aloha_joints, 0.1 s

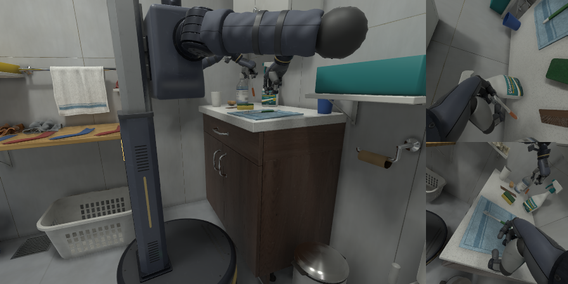R joints 73 59 -69 128 92 -64 -8, 399 -119 953, 0 0 -100, 27 96 0, 14, tips 17 26 106, 17 67 108, 6 43 74, -10 40 66, -21 39 59. L joints 68 62 -48 96 78 -64 -34, 622 335 1034, 41 22 -89, -58 81 -7, 1, tips 18 -34 106, 19 -56 109, 6 -44 67, -10 -41 59, -22 -40 54. Torso joints 639. Base. Camera -173 -810 1000, 40 88 -26, 91 -42 -3
[1.186, 1.078, -0.843, 1.683, 1.363, -1.126, -0.587, 0.01, 0.018, -0.034, 0.106, 0.019, -0.056, 0.109, 0.006, -0.044, 0.067, -0.010, -0.041, 0.059, -0.022, -0.040, 0.054, 1.274, 1.031, -1.199, 2.239, 1.607, -1.111, -0.139, 0.15, 0.017, 0.026, 0.106, 0.017, 0.067, 0.108, 0.006, 0.043, 0.074, -0.010, 0.040, 0.066, -0.021, 0.039, 0.059, 0.639, 0.000, 0.000, 0.000]

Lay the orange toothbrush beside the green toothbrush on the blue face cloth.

[1.212, 1.061, -0.862, 1.709, 1.405, -1.134, -0.617, 0.00, 0.018, -0.036, 0.105, 0.019, -0.053, 0.107, 0.006, -0.045, 0.067, -0.010, -0.041, 0.059, -0.021, -0.040, 0.054, 1.276, 1.031, -1.197, 2.239, 1.611, -1.113, -0.139, 0.15, 0.017, 0.026, 0.106, 0.017, 0.068, 0.108, 0.006, 0.044, 0.074, -0.010, 0.040, 0.066, -0.021, 0.040, 0.060, 0.638, 0.000, 0.000, 0.000]
